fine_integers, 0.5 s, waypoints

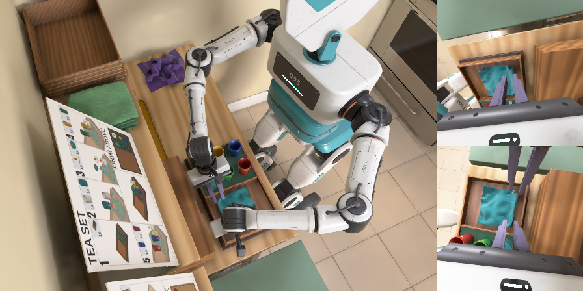R 501 103 93, -6 31 -95, 98 -15 -11, 18. L 520 206 94, -15 -19 -97, 97 -21 -11, 18. Base. Camera 768 451 1230, -29 -40 -87, -83 56 3
50100,10309,9312,-21811,-18458,-2242,1759,51977,20627,9374,23708,19438,-3676,1759,0,0,0

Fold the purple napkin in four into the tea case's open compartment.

45893,8091,17147,-23323,-18921,-2452,1759,48508,20170,17141,23676,19203,-1678,1759,-1,-7,-3
